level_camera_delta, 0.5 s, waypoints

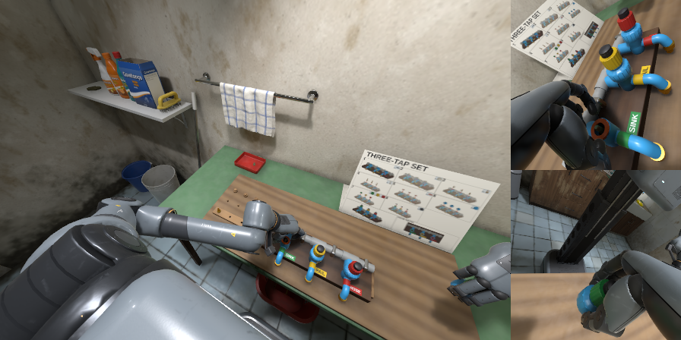R 512 491 95, 1 100 2, -93 1 -37, 36, tips 16 20 123, 26 73 125, 6 72 124, -14 43 56. L 110 610 272, 0 100 1, -94 0 -33, 22, tips 18 -20 108, 26 -73 109, 6 -44 75, -13 -40 66. Base. Camera 702, 0 69 72, 100 0 0

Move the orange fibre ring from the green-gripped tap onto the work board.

R500500500500500500485t502519496i499489498m500492498r500499500 L500504501500500500494t500494500i500505500m500500500r500500500 B500500500
